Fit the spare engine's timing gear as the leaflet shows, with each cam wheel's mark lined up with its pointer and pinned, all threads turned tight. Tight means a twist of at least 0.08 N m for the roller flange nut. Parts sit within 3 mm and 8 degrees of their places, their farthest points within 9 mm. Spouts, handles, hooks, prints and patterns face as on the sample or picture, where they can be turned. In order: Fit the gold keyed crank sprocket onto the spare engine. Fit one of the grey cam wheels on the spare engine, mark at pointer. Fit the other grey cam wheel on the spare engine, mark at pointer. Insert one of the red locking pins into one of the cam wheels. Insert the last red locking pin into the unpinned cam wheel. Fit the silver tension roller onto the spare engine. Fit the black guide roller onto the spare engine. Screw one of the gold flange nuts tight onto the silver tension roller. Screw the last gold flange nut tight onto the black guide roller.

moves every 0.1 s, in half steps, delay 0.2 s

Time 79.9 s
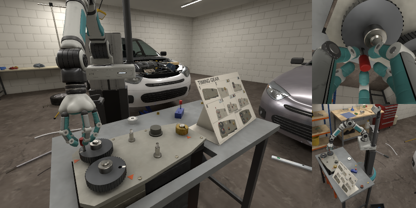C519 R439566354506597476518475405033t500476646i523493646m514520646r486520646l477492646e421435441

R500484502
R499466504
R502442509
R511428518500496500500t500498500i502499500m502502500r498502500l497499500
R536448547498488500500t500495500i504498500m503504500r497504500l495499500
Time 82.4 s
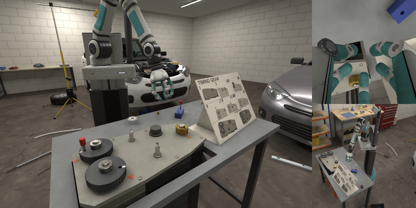C519 R515558447525596485584471454042t500471646i527491646m517523646r483523646l472491646e447416487

R573504593502476500500
R566512583502478498500
R555520569500480498500
R531524540500488498500
R511524516
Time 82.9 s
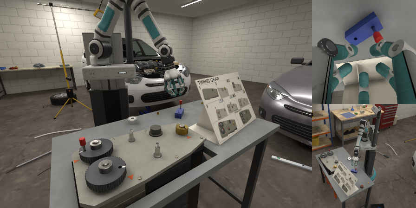C519 R534561471527596491592471473042t500471646i527491646m517523646r483523646l472491646e458420494

R500516502
hold
R498498500
hold
R498500500t500501500i499501500r501499500l501500500
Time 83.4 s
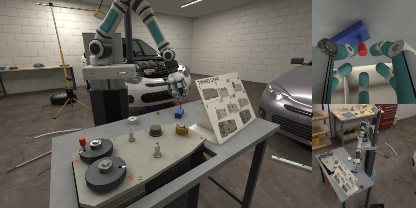C519 R537565475528596493593471476042t500471646i527491646m517523646r483523646l472491646e461423494

R500510500t500504500i496502500m497497500r503497500l504501500
R502522500
R504532499t500504500i496501500r503496500l504501500
R504536499t500504500i496501500m498496500r503496500l504501500
R502530498t500504500i496501500m498496500l504501500
